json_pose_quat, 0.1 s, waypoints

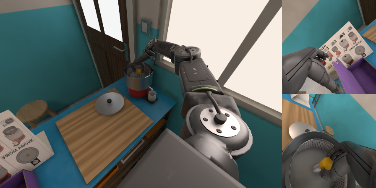R 567 -526 199, 0 0 -100, 77 64 0, 39, tips 13 14 104, 18 65 105, 3 66 106, -11 66 103, -23 67 92. L 452 346 363, 0 0 -100, -100 0 0, 81, tips 13 10 103, 18 -89 104, 3 -90 105, -11 -90 102, -24 -88 86. Base. Head -47 47. Camera 109 -59 666, 46 -50 -73, -73 -68 0
{"right": {"position": [0.567, -0.526, 0.199], "rotation": [0.002, -0.427, -0.904, -0.002], "gripper": 0.039, "thumb": [0.013, 0.014, 0.104], "index": [0.018, 0.065, 0.105], "middle": [0.003, 0.066, 0.106], "ring": [-0.011, 0.066, 0.103], "little": [-0.023, 0.067, 0.092]}, "left": {"position": [0.452, 0.346, 0.363], "rotation": [0.001, 0.707, -0.707, -0.001], "gripper": 0.081, "thumb": [0.013, 0.010, 0.103], "index": [0.018, -0.089, 0.104], "middle": [0.003, -0.090, 0.105], "ring": [-0.011, -0.090, 0.102], "little": [-0.024, -0.088, 0.086]}, "base": [0.000, 0.000, 0.000], "head": [-0.821, 0.820]}

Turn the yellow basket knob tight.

{"right": {"position": [0.565, -0.526, 0.199], "rotation": [0.001, -0.433, -0.901, -0.001]}, "left": {"position": [0.451, 0.346, 0.364], "rotation": [0.001, 0.707, -0.707, 0.000]}, "head": [-0.814, 0.820]}
